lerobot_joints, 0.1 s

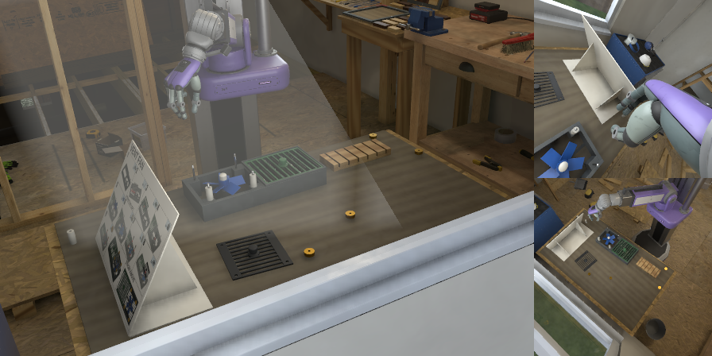R joints 16 106 61 -23 -77 40, 628 -224 321, 1 0 -100, 56 -83 1, 28, tips 15 26 122, 24 69 123, 6 69 123, -9 31 79, -18 32 70. Torso joints 691. Base. Camera 2049 -363 870, -85 20 -48, 27 96 -7
{"j1.pos": 15.7, "j2.pos": 106.1, "j3.pos": 61.1, "j4.pos": -23.4, "j5.pos": -76.7, "j6.pos": 40.0, "grip.pos": 30, "thumb_x.pos": 15.1, "thumb_y.pos": 25.8, "thumb_z.pos": 122.2, "index_x.pos": 23.7, "index_y.pos": 69.2, "index_z.pos": 123.2, "middle_x.pos": 6.3, "middle_y.pos": 68.7, "middle_z.pos": 123.0, "ring_x.pos": -8.6, "ring_y.pos": 31.3, "ring_z.pos": 78.5, "little_x.pos": -17.7, "little_y.pos": 32.0, "little_z.pos": 69.9, "t1.pos": 690.6, "forward.pos": 0.0, "left.pos": 0.0, "turn_left.pos": 0.0}

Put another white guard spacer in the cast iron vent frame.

{"j1.pos": 22.3, "j2.pos": 105.5, "j3.pos": 78.6, "j4.pos": -20.0, "j5.pos": -73.6, "j6.pos": 33.0, "grip.pos": 30, "thumb_x.pos": 15.2, "thumb_y.pos": 25.8, "thumb_z.pos": 122.3, "index_x.pos": 23.7, "index_y.pos": 69.2, "index_z.pos": 123.2, "middle_x.pos": 6.3, "middle_y.pos": 68.8, "middle_z.pos": 123.3, "ring_x.pos": -8.4, "ring_y.pos": 31.4, "ring_z.pos": 76.9, "little_x.pos": -17.4, "little_y.pos": 32.7, "little_z.pos": 69.9, "t1.pos": 690.6, "forward.pos": 0.0, "left.pos": 0.0, "turn_left.pos": 0.0}
